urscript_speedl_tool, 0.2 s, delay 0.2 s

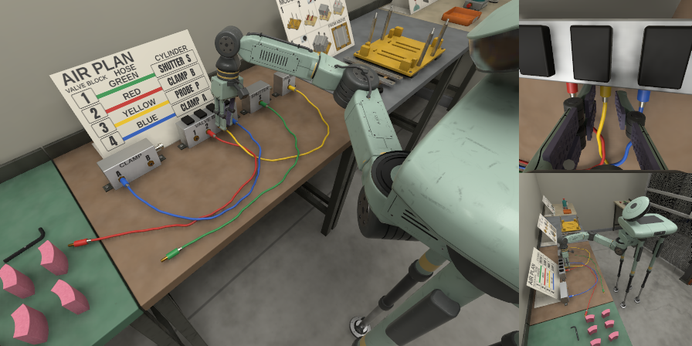R -126 551 732, -15 98 -13, 70 20 68, 23. Base. Camera 608, -2 74 67, 100 2 0

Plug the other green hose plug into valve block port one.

speedl(in_tool([-0.098, -0.157, -0.068, 0.22, 0.16, -0.50]), a=5)
rq_move(205)
set_base([0.000, 0.000, 0.00])
